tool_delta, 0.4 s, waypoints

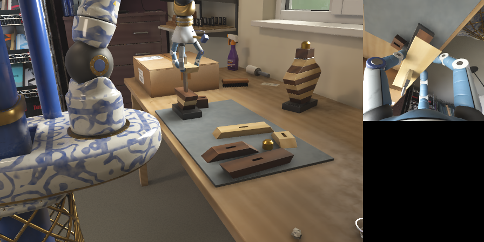R 1 222 1143, -4 99 13, -95 1 -32, 51, tips 0 -45 147, 23 15 145, -23 15 145. Base. Camera 431, -2 36 93, 100 4 0

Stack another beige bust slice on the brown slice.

R507501553500497500485t500523495i498485497m499487498 B500500500
